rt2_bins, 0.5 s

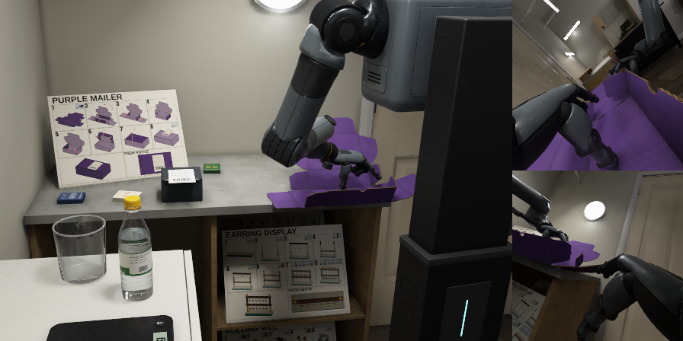R 333 -253 831, 65 52 -56, 64 3 77, 96, tips 17 -12 122, 29 103 125, 6 106 125, -18 105 122. L 437 -52 890, 8 -40 -91, 0 91 -40, 69, tips 17 11 122, 29 -105 124, 6 -44 75, -13 -40 67. Base. Camera -966 691 1457, 91 -26 -33, -27 -96 2

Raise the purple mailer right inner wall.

0 142 127 163 95 143 186 37 128 141 131 128 121 130 128 124 129 128 124 128 128 128 128 128 128 128 79 128 128 128 128 128 128 128 128 128 128 128 128 128 128 128
